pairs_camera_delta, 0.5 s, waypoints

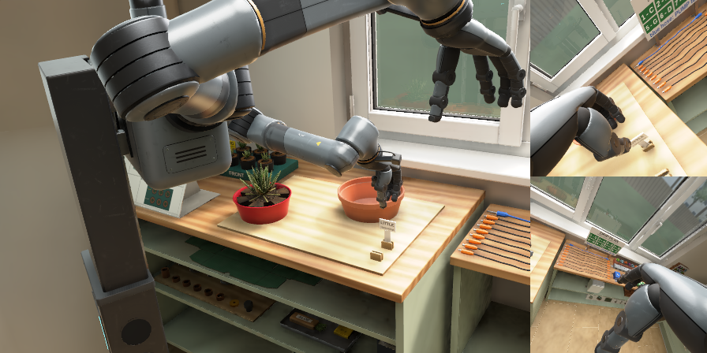R 295 -105 763, 11 92 39, 89 -26 37, 96, tips 17 -13 122, 29 106 123, 6 107 125, -18 107 121. L 297 54 1273, 10 92 39, -61 36 -71, 26, tips 17 -25 123, 25 -68 125, 6 -68 125, -13 -40 66. Base. Camera 1520, -10 -92 -39

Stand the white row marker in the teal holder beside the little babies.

R: position x=+0 y=-1 z=+0 thumb thumb_x=+0 thumb_y=+0 thumb_z=+0 index index_x=+0 index_y=+0 index_z=+0 middle middle_x=+0 middle_y=+0 middle_z=+0 ring ring_x=+0 ring_y=+0 ring_z=+0 | L: position x=+3 y=+12 z=+7 rotation rx=-0.2 ry=-0.3 rz=-0.3 grip=-8 thumb thumb_x=+0 thumb_y=-5 thumb_z=+0 index index_x=+0 index_y=+5 index_z=+0 middle middle_x=+0 middle_y=+6 middle_z=+0 ring ring_x=+0 ring_y=+0 ring_z=-1 | base forward=+0 left=+0 turn_left=+0.0
